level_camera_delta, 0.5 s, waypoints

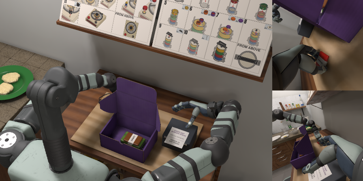R 169 1092 987, -80 49 -34, -39 1 92, 81, tips 13 -15 101, 18 94 102, 3 94 103, -11 94 100. L -28 1263 1175, 10 98 18, -88 0 47, 41, tips 13 -13 105, 18 -69 105, 4 -65 105, -11 -61 102. Base. Camera 1286, 0 69 72, 100 1 0

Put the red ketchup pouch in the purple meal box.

R500500500t499500499m500499500r500500500 L468464498500499500485t502489498i500508499m500505499r500501500 B500499500
